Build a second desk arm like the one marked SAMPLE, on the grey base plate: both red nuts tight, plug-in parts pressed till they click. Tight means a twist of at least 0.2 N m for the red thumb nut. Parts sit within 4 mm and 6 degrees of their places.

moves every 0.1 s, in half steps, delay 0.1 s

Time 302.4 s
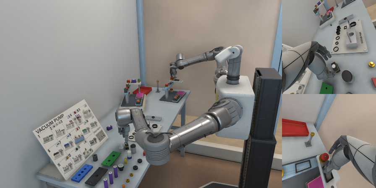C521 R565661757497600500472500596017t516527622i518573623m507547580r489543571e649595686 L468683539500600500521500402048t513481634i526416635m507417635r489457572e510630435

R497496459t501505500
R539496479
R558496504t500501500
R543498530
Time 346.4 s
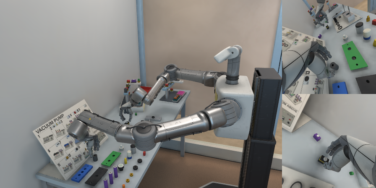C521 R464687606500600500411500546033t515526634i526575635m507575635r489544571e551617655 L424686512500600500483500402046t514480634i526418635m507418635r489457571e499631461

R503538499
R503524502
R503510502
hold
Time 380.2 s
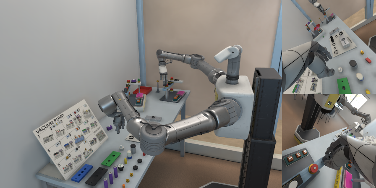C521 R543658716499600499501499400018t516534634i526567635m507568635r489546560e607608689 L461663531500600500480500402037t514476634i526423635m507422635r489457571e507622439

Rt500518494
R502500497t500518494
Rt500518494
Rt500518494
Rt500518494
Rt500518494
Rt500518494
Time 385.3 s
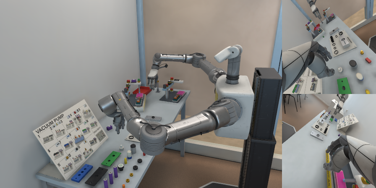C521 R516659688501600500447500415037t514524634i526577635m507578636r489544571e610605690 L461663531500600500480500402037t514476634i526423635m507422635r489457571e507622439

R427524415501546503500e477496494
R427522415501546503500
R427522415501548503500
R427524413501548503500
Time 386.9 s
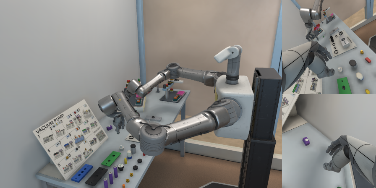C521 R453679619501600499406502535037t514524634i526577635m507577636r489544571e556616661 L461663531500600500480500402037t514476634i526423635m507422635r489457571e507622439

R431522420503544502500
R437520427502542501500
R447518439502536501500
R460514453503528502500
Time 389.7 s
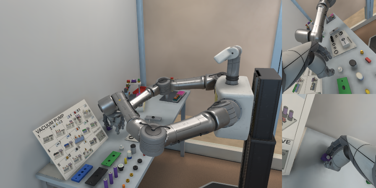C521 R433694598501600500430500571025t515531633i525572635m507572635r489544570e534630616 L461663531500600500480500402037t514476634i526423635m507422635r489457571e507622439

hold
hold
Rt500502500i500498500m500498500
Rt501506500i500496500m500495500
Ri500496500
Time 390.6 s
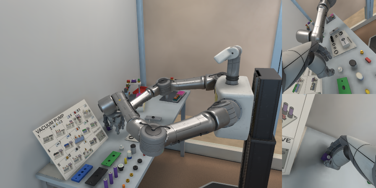C521 R434695597500600500430500571019t516533634i526568635m507568635r489543572e534630616 L461663531500600500480500402037t514476634i526423635m507422635r489457571e507622439

Rt500501500i500499500m500499500
Rt501516495i499494498m499493497r500501498
Rt503529488i498487495m499487493r500500497
R503496502t504537483i497482493m499483491r500500497
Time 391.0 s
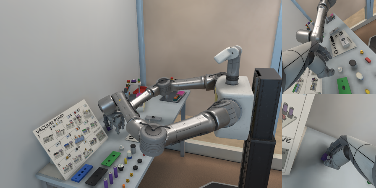C521 R434695597500600500430500571015t516535634i526567635m507566635r489544570e534630616 L461663531500600500480500402037t514476634i526423635m507422635r489457571e507622439

R503484502t504535484r500500497
R510470510t504535484i497481493m498482491r500500497
R533462530499506502500t504535484r500500497
R553462557497514501500t504535484m499482491r500500497e520472577
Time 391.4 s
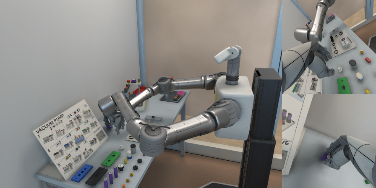C521 R435691599500600500430500572014t516536634i526566635m506566635r489544566e534629618 L461663531500600500480500402037t514476634i526423635m507422635r489457571e507622439

R570466575498518499500t504535483r500501497e532470591
R577466583498520499500t504535483r500501497e538474592 Le495502504
R580470585497522498500t504535483r500501497e542480590
R580472585497522498500t504535484r500501498e545482585
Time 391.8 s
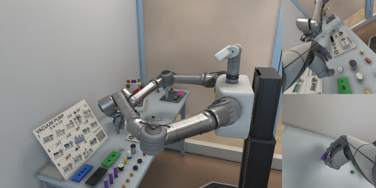C521 R449684614498600499440500580014t516536634i527566635m508566635r489544563e541622638 L461663531500600500480500402037t514476634i526423635m507422635r489457571e507621439

R580466585497522498500t504535484e551480581
R582468586498522496500t504535484r500502499
R580470588498522496500t504535483
R580470588499520497500t504535483e561476567
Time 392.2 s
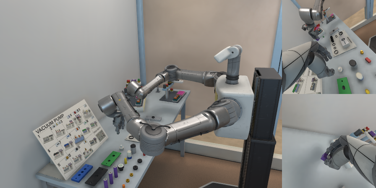C521 R465678631498600497453501588014t516536634i527566635m508566635r489546561e552618656 L461663531500600500481500402037t514476634i526423635m507422635r489457571e507622439

R582470586498520499500t504535484e561472559
R580468585497522498500t504535484
R580468585497522498500t504535484
R580468585499522497500t504535484
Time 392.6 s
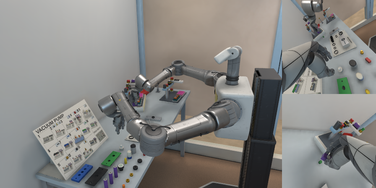C521 R481672648497600496467503594014t516536634i527566635m508566635r489547560e567613670 L461663531500600500480500402037t514476634i526423635m507422635r489457571e507622439

R582470586499522497500t504535484
R580470585497522498500t504535484e572476540
R580468585497522498500t504535484i496481492e573474536
R580468585498522499500t504535484e578474532
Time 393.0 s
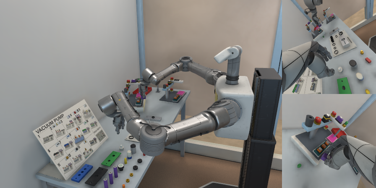C521 R497665666497600495482504598014t516536634i527566635m508566635r489547560e583609681 L461663531500600500481500402037t514476634i526423635m507422635r489457571e507622439

R580470585498522499500t504535484
R578468584498522499500t504535484
R578468584498520499500t504535484
R578468584498520499500t504535484
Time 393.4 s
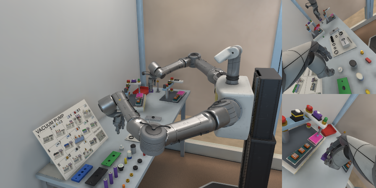C521 R514659684496600494497506600014t516536634i526566635m508566635r489547560e600603687 L461663531500600500480500402037t514476634i526423635m507422635r489457571e507622439

R579468582498522499500t504535484
R579468582498522499500t504535484e564478506
R579470582498524499500t504535484e564478503
R578472584500526500500t504535484e560482501
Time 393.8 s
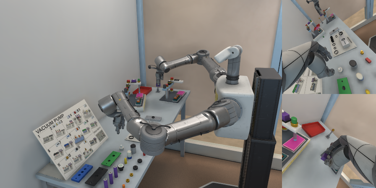C521 R530653701495600493513507599014t516536634i526566635m508566635r489547560e617599689 L461663531500600500480500402037t514476634i526423635m507422635r489457571e507622439

R579480582500522500500t504535484
R581484583500518500500t504535484
R583488584500518500500t504535484
R582490586500520500500t504535484
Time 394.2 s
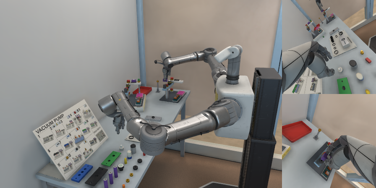C521 R547649719494600493528508596014t516536634i526566635m508566635r489547560e631596689 L461663531500600500480500402037t514476634i526423635m507422635r489457571e507622439

R581494583500522500500t504535484
R579498582500522500500t504535484
R577506578500520500500t504535484
R570514571502518501500t504535484
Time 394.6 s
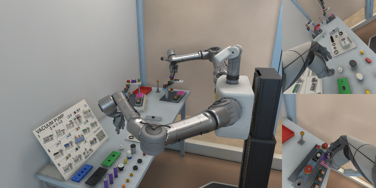C521 R563649737493599493542510590014t516536634i526566635m508566635r489547560e641595688 L461663531500600500480500402037t514476634i526423635m507422635r489457571e507622439

R558520557502516501500t504535484
R540522540502512501500t504535484
R521520519t504535484
R507516505t504535484
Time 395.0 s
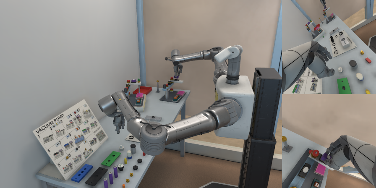C521 R574654748491599493551510586014t516536634i526566635m508566635r489547560e645595687 L461663531500600500481500402037t514476634i526423635m507422635r489457571e507622439

R501508498t504535484
R502502497t504535484
Rt504535484
Rt504535484
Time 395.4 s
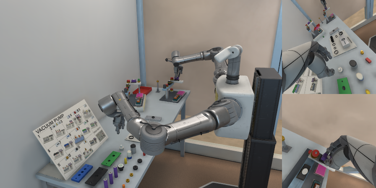C521 R574656749491599494551510586014t516536634i526566635m508566635r489547560e646595687 L461663531500600500480500402037t514476634i526423635m507422635r489457571e507622439

Rt504535484
Rt504535484
Rt504535484
Rt504535484
Rt504535484
Rt504535484
R499496494t504535484
R497496493t504535484
Rt504535484
Rt504535484
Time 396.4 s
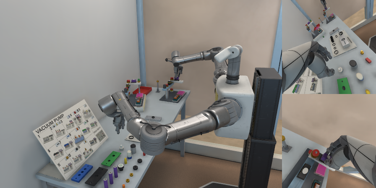C521 R574656748491599494551510586014t516536634i526566635m508566635r489547560e645595687 L461663531500600500480500402037t514476634i526423635m507422635r489457571e507622439

Rt504535484
Rt504535484
Rt504535484
R499496494504502498500t504535484
R497498493505502496500t504535484
R499502494t504535484
R502504497t504535484
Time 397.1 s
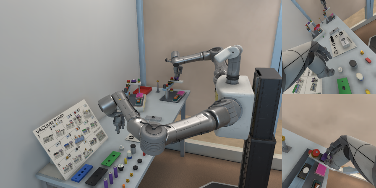C521 R573656748493600496552507585014t516536634i526566635m508566635r489547560e645595687 L461663531500600500480500402037t514476634i526423635m507422635r489457571e507622439

R506502499t504535484
R506498499t504535484
R508496498t504535484
R507498497502500497500t504535484
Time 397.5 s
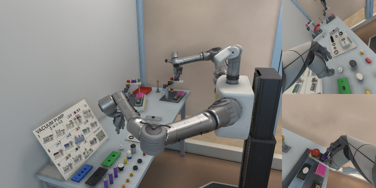C521 R574657748493600496552507585014t516536634i526566635m508566635r489547560e645595687 L461663531500600500480500402037t514476634i526423635m507422635r489457571e507622439

R499500494508500489500t504535484
R493502493511500484500t504535484
R493502495508500489500t504535484
R498502496t504535484
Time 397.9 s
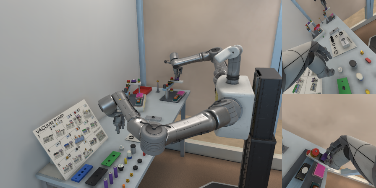C521 R574657747500600501552500585014t516536634i526566635m508566635r489547560e643596688 L461663531500600500481500402037t514476634i526423635m507422635r489457571e507622439

Rt504535484
Rt504535484
Rt504535484
Rt504535484
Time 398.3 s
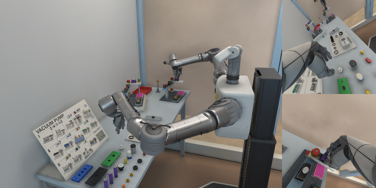C521 R574657747501600502552497585014t516536634i526566635m508566635r489547560e642597688 L461663531500600500480500402037t514476634i526423635m507422635r489457571e507622439

R499498497t504535484
R499504497t504535484
R499508497t504535484
R501510496t504535484
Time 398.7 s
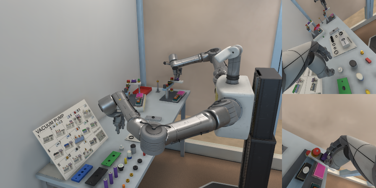C521 R574658748502600502552497585014t516536634i526566635m508566635r489547560e642597688 L461663531500600500480500402037t514476634i526423635m507422635r489457571e507622439

R501512496t504534484
R499516497t504534485
R499518497t504534485i496480492
R499518497t504534485
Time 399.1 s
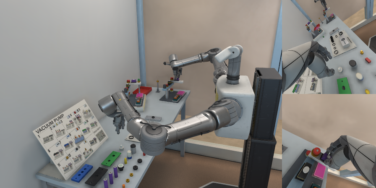C521 R574659747501600503552497585013t516536634i526566635m508566635r489547560e642597688 L461663531500600500480500402037t514476634i526423635m507422635r489457571e507622439

R499516497t504535484i496482493
R499508497t504535484
R499500497t504535484
R501496498t504535484
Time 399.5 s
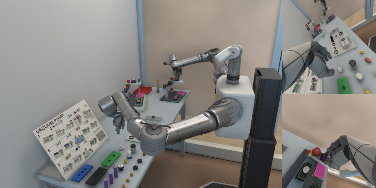C521 R574659747501600503552497585014t516536634i525566635m508566635r489547560e642597688 L461663531500600500480500402037t514476634i526423635m507422635r489457571e507622439

R499490497t504535484
R499486497t504535484
R499484497t504535484
Rt504535483
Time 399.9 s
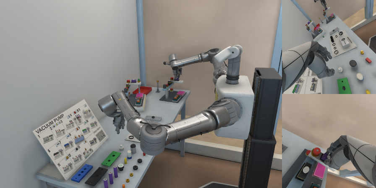C521 R574658748502600502552498586014t516536634i525566635m507566635r489547560e642597688 L461663532500600500480500402037t514476634i526423635m507422635r489457571e507622439

Rt504535484
Rt504535484
Rt504535484
Rt502522492i499489496m499489495
Rt500504499i500498499m500498499
Rt500499500i500501500m500501500
hold
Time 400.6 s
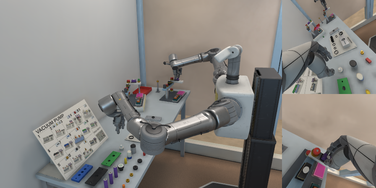C521 R573658747502600502552498586016t516535634i526567636m508567636r489547560e642597688 L461663531500600500480500402037t514476634i526423635m507422635r489457571e507622439

Ri499500500
Rt500499500i499500500m500500499
Rt499496499i499503499m500503499
Rt499492500i500507499m500506499r500498504
Rt499494500m499506500r500497507
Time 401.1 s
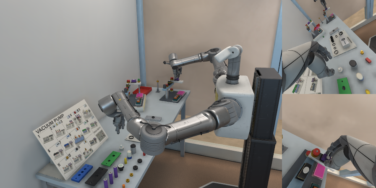C521 R573657747501600502552498585020t516533634i525570636m508570635r489547560e642597688 L461663531500600500481500402037t514476634i526423635m507422635r489457571e507622439

Ri501502500m499502500r500497507
R502494497r500499506
R502484497r500500504
R502472497
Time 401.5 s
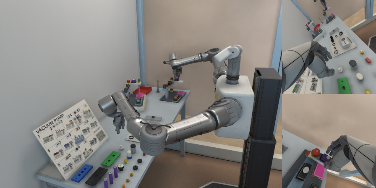C521 R573657747501600502552498585031t515527634i525575635m507574635r489543568e642597688 L461663531500600500481500402037t514476634i526423635m507422635r489457571e507622439

R501458498
R501456498r500500501
R501466498
R501480498
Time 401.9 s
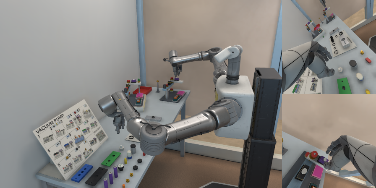C521 R573650747501600502552498585031t515527634i525574635m507574635r489544571e642596688 L461663531500600500480500402037t514476634i526423635m507422635r489457571e507622439

R502488497
R502494497
hold
hold
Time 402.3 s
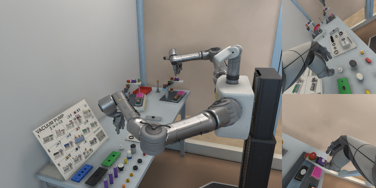C521 R573647747501600502552498585031t515527634i525574635m507574635r489544571e643595688 L461663531500600500480500402037t514476634i526423635m507422635r489457571e507622439

Ri500501501
Rt499494502i499509503m499493496
Rt496481503i496522503m499478479
Rt495470500i496527500m499474461
Rt496471497i493527496m500483454
Rt497481496i497517496m501495469
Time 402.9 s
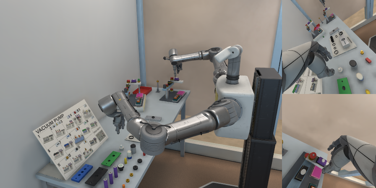C521 R573647747501600502552498585054t511503636i522599638m505548604r489544571e642595688 L461663531500600500480500402037t514476634i526423635m507422635r489457571e507622439

Ri496509498m501499489
Rm501501496
Rt500499500
Ri499500500
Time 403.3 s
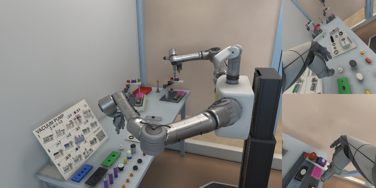C521 R573647747501600502552498585073t509490633i517612634m506546583r489544571e642595688 L461663531500600500480500402037t514476634i526423635m507422635r489457571e507622439

R501498498t501505501i499495501m500500499
R493500503500498500500t501509501i499491501
R480502511500494500500t502511501i500489501e475502505
R460508523500490500500t502510500i500490500
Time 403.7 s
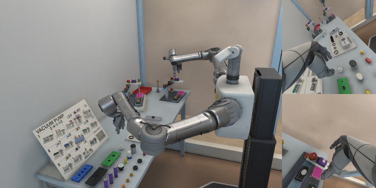C521 R572648748501600502551498586063t510497634i516605635m507547580r489544571e642596688 L461663531500600500481500402037t514476634i526423635m507422635r489457571e507622439

R440512534500486500500t502510499i500490498
R426522543500482500500t502510495i500489494
R415528548502480501500t502510492i500490492
R414532550503478502500t502510490i500490491
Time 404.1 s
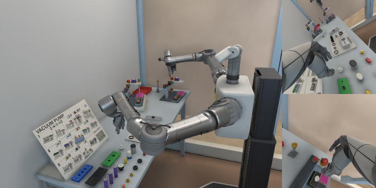C521 R559652756502600500541499591042t512511631i516590631m507547580r489544571e630599690 L461663531500600500481500402037t514476634i526423635m507422635r489457571e507622439

R414536550503476502500t502510493i500491494e406536498
R419536546502476501500t502510496i501491497
R424532542503480502500t500502502i501497500m500500499r500500499
R439530535503484502500t499494503i500499500m499500500r500499500
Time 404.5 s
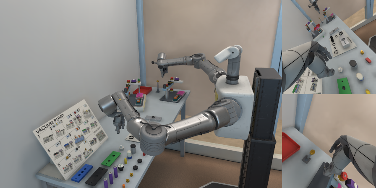C521 R542659767502600500526500597024t515523623i517578624m507547580r489544571e611606690 L461663531500600500480500402037t514476634i526423635m507422635r489457571e507622439

R452524527503488502500t499496499i500498499
R470516515503492502500t500501497
R483508507503494502500t501504497m501500500
R495502504t501504499i500499500r500501500
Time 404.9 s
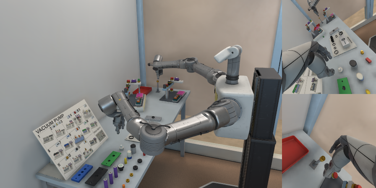C521 R532664773501600501519499598026t515519623i517576623m506547580r489543571e596613687 L461663531500600500480500402037t514476634i526423635m507422635r489457571e507622439

R497500501t501505500
hold
Rt500506499i501493498m500500499r500500499
Rt500501500i500500501m499500500r500499500
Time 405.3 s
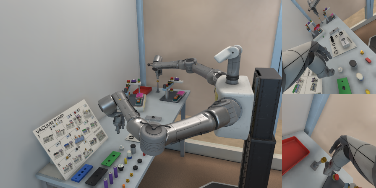C521 R531665773500600501518499598021t515524622i517576623m507547580r489544571e595614686 L461663531500600500481500402037t514476634i526423635m507422635r489457571e507622439

Ri500502500
Rm500500501r500500501
Ri500501500
R502502497
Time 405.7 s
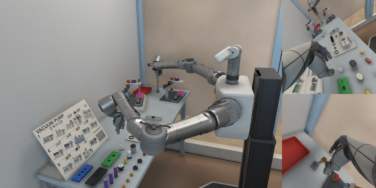C521 R531665773500600501518499598020t516526622i517576623m506547580r489543571e595614686 L461663531500600500480500402037t514476634i526423635m507422635r489457571e507622439

R502510494
R500522493
R499532494
R501534496501498498500
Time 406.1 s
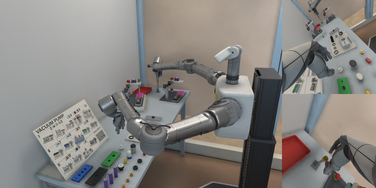C521 R531669773500600501518499598020t516525622i517576624m507547580r489543572e595615687 L461663531500600500480500402037t514476634i526423635m507422635r489457571e507622439

R502526497
R501512496
R501504496
hold
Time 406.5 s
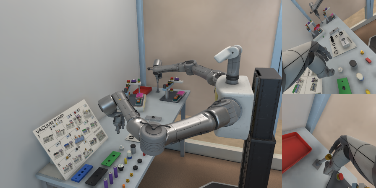C521 R531674773501600502517498599020t516525622i517576624m507547580r489543572e595618687 L461663531500600500480500402037t514476634i526423635m507422635r489457571e507622439

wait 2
Rt500503500i500497500
Rt501505500i500495500
hold
Rt501505500i501495500
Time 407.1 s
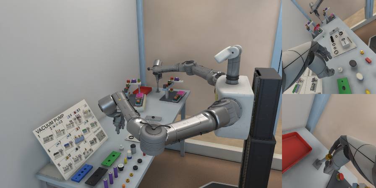C521 R531674773501600502517498599015t516529622i518572624m507547580r489543572e595618687 L461663531500600500480500402037t514476634i526423635m507422635r489457571e507622439

Rt501505500i501495500
Ri501495500
Rt501505500i501495500
Rt500502499i500497498m500500499r500500499
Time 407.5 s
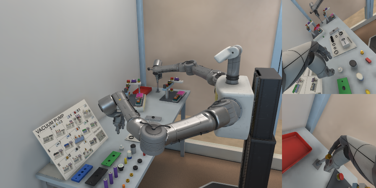C521 R531674773501600502517498599008t517533622i519568624m507547580r489543572e595618687 L461663531500600500480500402037t514476634i526423635m507422635r489457571e507622439

Rt500505498i500495497m500500497r500500497
Rt501507497i501493496m500500496
R502490497t500507498r500500497
R503478495t500508498m500500497r500500497
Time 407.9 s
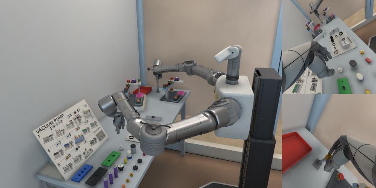C521 R531674773501600502517498599007t517534622i518567623m507547577r489543569e595618687 L461663531500600500480500402037t514476634i526423635m507422635r489457571e507622439

R506456495t500507499m500500497r500500497
R510428492500502500500t500507498m500500497r500500497e502464497
R524408483500506500500t500507498m500500497r500500497
R546404469500510500500
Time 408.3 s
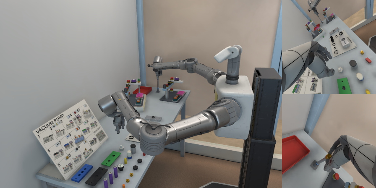C521 R532663772501600502518498598007t517534622i519567623m507547573r489543565e596614687 L461663531500600500480500402037t514476634i526423635m507422635r489457571e507622439

R563408461500512500500t500507498m500500497r500501497
R569408460497514501500
R569408458497514501500t500507498m500500497r500501498
R567408456498514499500
